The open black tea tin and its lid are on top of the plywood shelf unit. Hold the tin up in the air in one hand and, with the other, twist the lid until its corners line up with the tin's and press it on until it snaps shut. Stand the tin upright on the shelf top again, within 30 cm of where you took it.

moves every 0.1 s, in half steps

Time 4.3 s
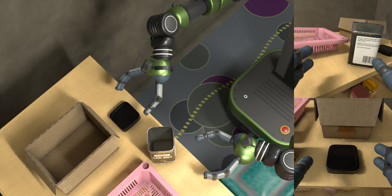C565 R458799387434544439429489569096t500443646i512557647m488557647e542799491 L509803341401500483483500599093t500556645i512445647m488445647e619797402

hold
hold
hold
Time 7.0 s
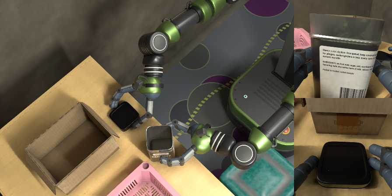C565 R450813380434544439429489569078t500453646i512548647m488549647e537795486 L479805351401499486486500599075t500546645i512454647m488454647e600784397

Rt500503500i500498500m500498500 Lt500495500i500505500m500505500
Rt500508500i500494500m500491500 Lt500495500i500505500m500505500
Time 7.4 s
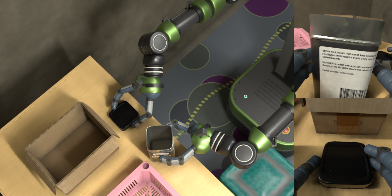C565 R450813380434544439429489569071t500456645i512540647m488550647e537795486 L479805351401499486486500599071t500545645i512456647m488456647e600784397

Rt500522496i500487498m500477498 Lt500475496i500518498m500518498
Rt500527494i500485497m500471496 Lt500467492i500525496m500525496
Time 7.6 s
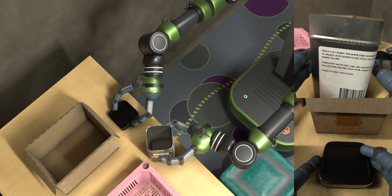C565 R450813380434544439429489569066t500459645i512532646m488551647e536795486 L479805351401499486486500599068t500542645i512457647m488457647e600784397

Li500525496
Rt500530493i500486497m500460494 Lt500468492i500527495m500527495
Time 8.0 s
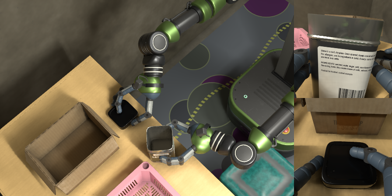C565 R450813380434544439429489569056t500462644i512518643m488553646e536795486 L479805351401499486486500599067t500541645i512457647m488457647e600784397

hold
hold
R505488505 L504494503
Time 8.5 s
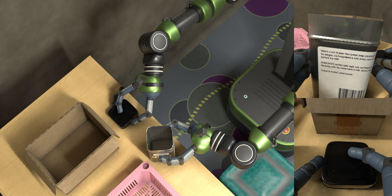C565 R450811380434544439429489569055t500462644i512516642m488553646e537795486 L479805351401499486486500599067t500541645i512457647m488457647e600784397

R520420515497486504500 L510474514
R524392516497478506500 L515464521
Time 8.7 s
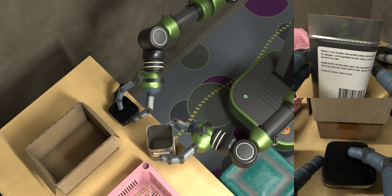C565 R452805381436543436426489567055t500462644i512516642m488553646e537795487 L479803352401500486486499599067t500541645i512457647m488457647e601786399

R526378516495470505500 L518460527
R527368509495462507500 L511458534
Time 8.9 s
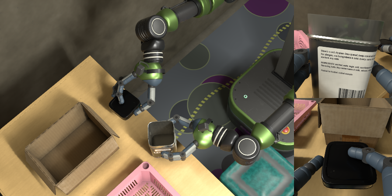C565 R454795382441541431421488561055t500462644i512516642m488553646e535795487 L481800354401501486486499599067t500541645i512457647m488457647e603788401

R530368503494458509500 L497460540500498502500
R534370491494454511500 L478462535497496504500
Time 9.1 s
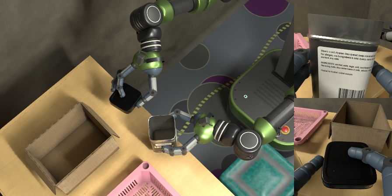C565 R456784382449539424415487551055t500462644i512516642m488553646e532792486 L481797357401500486486499599067t500541645i512457647m488457647e605790403

R540380478494450511500 L461468528
R547398461496444510500 L454472519498494502500
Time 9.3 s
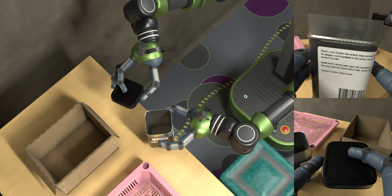C565 R460773381459536416409485538055t500462644i512516642m488553646e527788484 L478794360401499485485500599067t500541645i512457647m488457647e604791405

R551422448498440510500 L455476515
R550452443499440508500 L464482512500494500500
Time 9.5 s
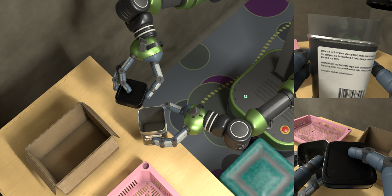C565 R464766376473534410404482522055t500462644i512516642m488553646e522783480 L473792361401499483483500599067t500541645i512457647m488457647e601789405

R543480446499446508500 L474484510
R532502457499456508500 L482490509
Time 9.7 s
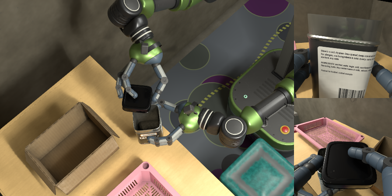C565 R468763371488533406402480505055t500462644i512516642m488553646e518777475 L470791361402499482482500598067t500541645i512457647m488457647e599788405

R524514467500468510500 L491492507500498500500
R516518478501480508500
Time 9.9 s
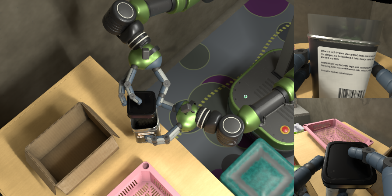C565 R470764368498533406403477494055t500462644i512516642m488553646e516772473 L469790362402499481481500598067t500541645i512457647m488457647e598787405

R510516487501488506500 L502494502
hold
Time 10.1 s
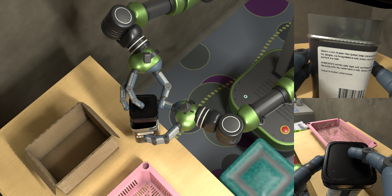C565 R471766366501533406404475490055t500462644i512516642m488553646e516771471 L469790362402499481481500598067t500541645i512457647m488457647e598787405

R504504499
hold
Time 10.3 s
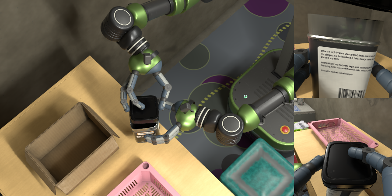C565 R471767366502533406404475489055t500462644i512516642m488553646e516770471 L469790362402499481481500598067t500541645i512457647m488457647e598787405

L502498502
hold
hold
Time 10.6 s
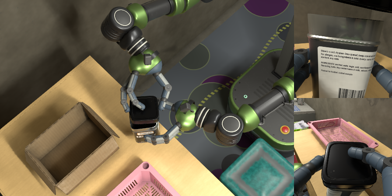C565 R471767366502533406404475489055t500462644i512516642m488553646e516770471 L468790362402499481481500598067t500541645i512457647m488457647e598787405

R502502500502498502500
R502506498
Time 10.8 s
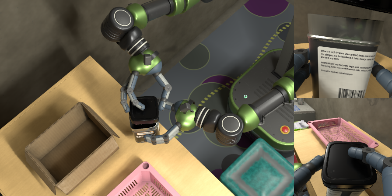C565 R471767366502534406404474488055t500462644i512516642m488553646e516770471 L468790362402499481481500598067t500541645i512457647m488457647e598787405

R503510496
R501512496
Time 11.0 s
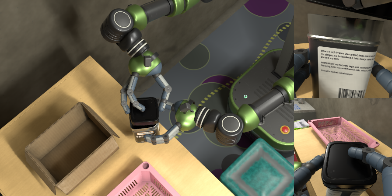C565 R471768365503534406404474488055t500462644i512516642m488553646e516770471 L468790362402499481481500598067t500541645i512457647m488457647e598787405

R497508495500500502500
R493504493
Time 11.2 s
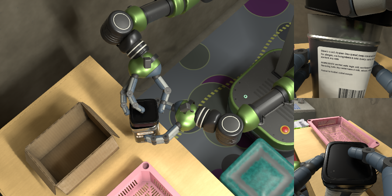C565 R471769364503534406404474488055t500462644i512516642m488553646e516770470 L468790362402499481481500598067t500541645i512457647m488457647e598787405

R491500490
R492498488502500498500
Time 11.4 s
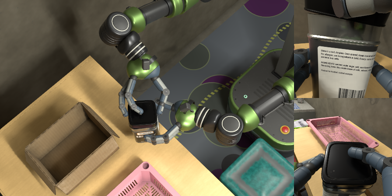C565 R470769363503534406404473488055t500462644i512516642m488553646e515768470 L468790362402499481481500598067t500541645i512457647m488457647e598787405

R495500491507500495500
R497500493510500491500
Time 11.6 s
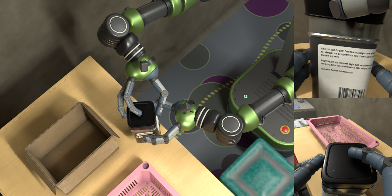C565 R469770363503536407404476487055t500462644i512516642m488553646e514766469 L468790362402500481481500598067t500541645i512457647m488457646e598787405

R501502496514500490500
R502504498514500486500
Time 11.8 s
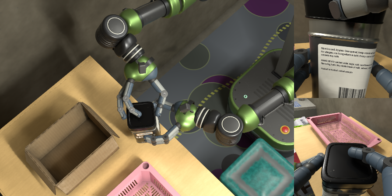C565 R469770362505540408403479486055t500462644i512516642m488553646e513764468 L468790362402500481481500598067t500541645i512457647m488457646e598787405

R504506501516500487500
R506506503514500488500
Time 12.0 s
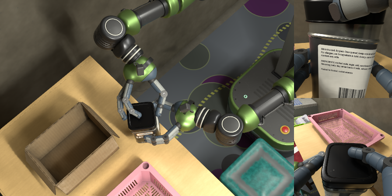C565 R469771362506544410402484485055t500462644i512516642m488553646e512762467 L468790362402500481481500598067t500541645i512457647m488457646e598787405

R505508505
R507510505
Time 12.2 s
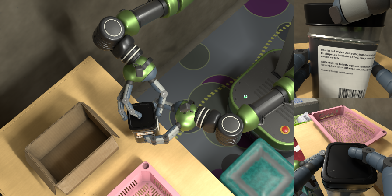C565 R469772363507546412402486485055t500462644i512516642m488553646e512760466 L468790362402500481481500598067t500541645i512457647m488457646e598787405

hold
R505502505
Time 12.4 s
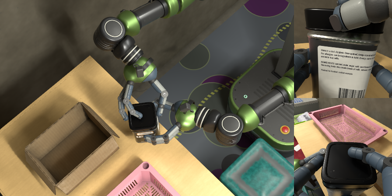C565 R469773363507546412402487485055t500462644i512516642m488553646e512761467 L468790362402499481481500598067t500541645i512457647m488457646e598787405

R504498503500500500500
hold
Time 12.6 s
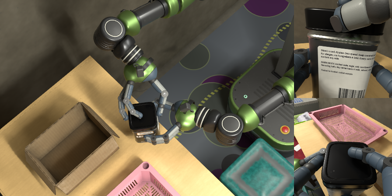C565 R469773363507546412402487485055t500462644i512516642m488553646e512761467 L468790362402499481481500598067t500541645i512457647m488457646e598787405

hold
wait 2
R506496503
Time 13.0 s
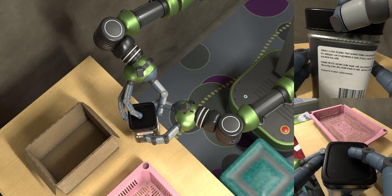C565 R469773363507546412402487485055t500462644i512516642m488553646e512761467 L468790362402499481481500598067t500541645i512457647m488457646e598787405

hold
R506498501
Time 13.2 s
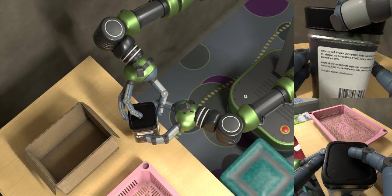C565 R469773363507546412402487485055t500462644i512516642m488553646e512761467 L468790362402499481481500598067t500542645i512457647m488457646e598787405

hold
hold
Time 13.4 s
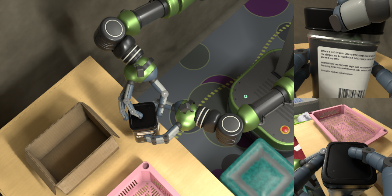C565 R470773363507546412402487485055t500462644i512516642m488553646e512761467 L468790362402499481481500598067t500541645i512457647m488457646e598787405

hold
R504502503 L504494503
R504508503 L504492503
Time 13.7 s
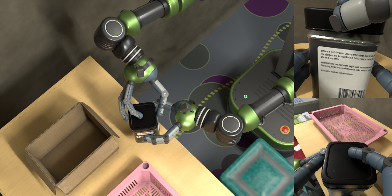C565 R470773363507546412402487485055t500462644i512516642m488553646e512761467 L468790362402499481481500598067t500541645i512457647m488457646e598787405

R504514503 L504490503
R504516503 L504488503
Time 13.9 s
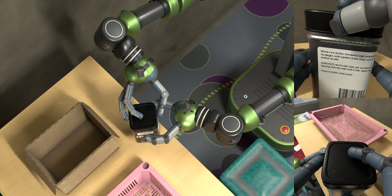C565 R470773363507546411402487485055t500462644i512516642m488553646e512762467 L468790362402500481481500598067t500541645i512457647m488457646e598787405

R504520503 L504484503
R504522503
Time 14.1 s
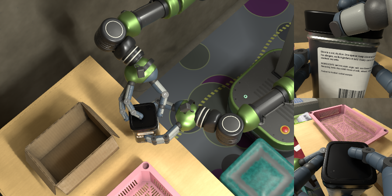C565 R470774363507545411402486485055t500462644i512516642m488553646e512762467 L469790362402500481481499598067t500541645i512457647m488457647e598787406

R504524503 L502480500
R504526501 L502478500
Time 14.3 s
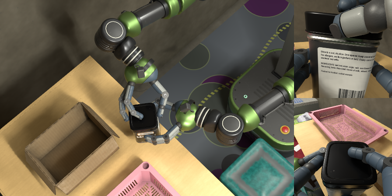C565 R470774363507545411402486485055t500462644i512516642m488553646e512762467 L469791362402501481481499598067t500541645i512457647m488457647e598788406

Rt500531491m500461495 L502476500
R502524502
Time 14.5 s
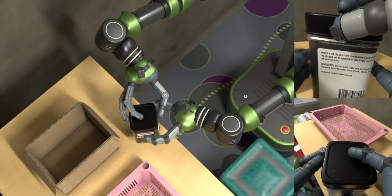C565 R470775363507545411402486485055t500462644i512516642m488553646e512762467 L469791362402501481481499598067t500541645i512457647m488457647e598787405

R502522502
L504474503
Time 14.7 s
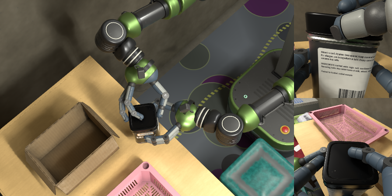C565 R470775363508545411402486485054t500464644i512516642m488555646e512762467 L468791362402501481481499598067t500541645i512457647m488457647e598787405

hold
hold
R502512502t500515497m500479500 L504476503
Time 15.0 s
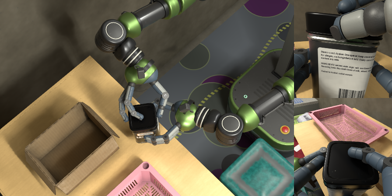C565 R470775363507545411402486485054t500464643i512516642m488555645e512762467 L468791362402501481481499598067t500541645i512457647m488457647e598787406

R502506502t500499500m500499500 L504480503
R504500503t500498500i500502500m500501500 L504482501
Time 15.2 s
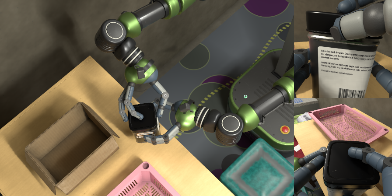C565 R470775363507545411402487485056t500463643i512516642m488556645e512762467 L468790362402501481481499598067t500541645i512457647m488457646e598787406

R504496503t500497500i500503500m500502500 L504488501
R504494503t500497500i500505501m500503500 L504492501
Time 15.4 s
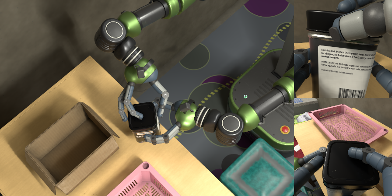C565 R470774363507545411402486485059t500461643i512516642m488558645e512762467 L468790362402500481481500598067t500542645i512457647m488457646e598787406

R504494503t500491501i500516503m500506501 L504496501
Rt500484502i500534504m500513501
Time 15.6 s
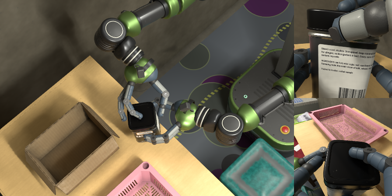C565 R470774363507546411402486485065t500458644i512520642m488561645e512762467 L468789362402499481481500598067t500542645i512457647m488457646e598787405

Rt500483501i500544502m500513501
Ri500543497m500506500
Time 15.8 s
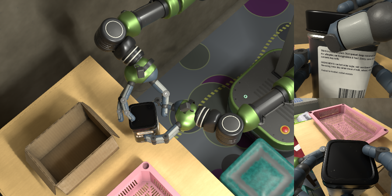C565 R470774363507546412402487485094t500447645i512546646m488571646e512762467 L468789362402499481481500598067t500542645i512457647m488457646e598787405

R504494503t500494500i500519499m500498500
R504488503i500500501m500494500
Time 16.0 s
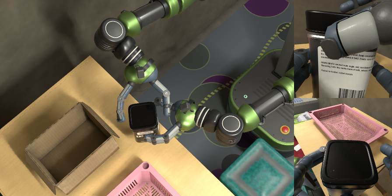C565 R470774363507546412402487485110t500442645i512567644m488571646e512762467 L468789362402499481481500598067t500542645i512457647m488457646e598787405

R503476507i500492502m500493500 L504500503
R499460516i500493502m500493501 L504506503
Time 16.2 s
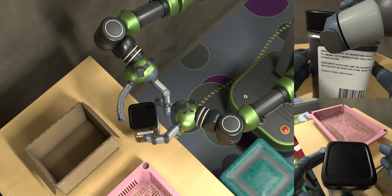C565 R470772363507546412402487485106t500441645i512561646m488566646e512761467 L468790362402499481481500598067t500542645i512457647m488457646e598787405

R495448530m500494500 L504514503
R491454545m500494500 L504526503500502500500
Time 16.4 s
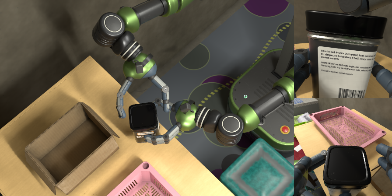C565 R469768365507546412402487485103t500441645i512559646m488562647e511761467 L469791362402499481481500598067t500542645i512457647m488457646e598787405

R489470555 L504538501500504500500
R492488549 L504544501
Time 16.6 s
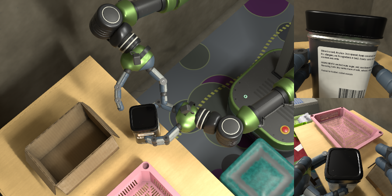C565 R468765369507546412402487485101t500441645i512558647m488559647e511762469 L469794362402499482482500598067t500542645i512457647m488457646e598787405

R494496536m500499500 L504544501
R499502518 L504540503
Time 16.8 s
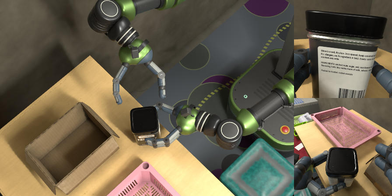C565 R467765373507546412402487485100t500441645i512558647m488558646e510764471 L469798362402499483483500598067t500542645i512457647m488457646e597786404

R501500508 L504536503
L504528501
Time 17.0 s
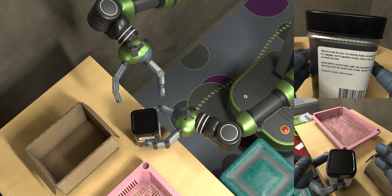C565 R466765374507546412402487485100t500441645i512558647m488558646e510764471 L469802362402499483483500598067t500542645i512457647m488457646e597786404

L504520501
L504512501
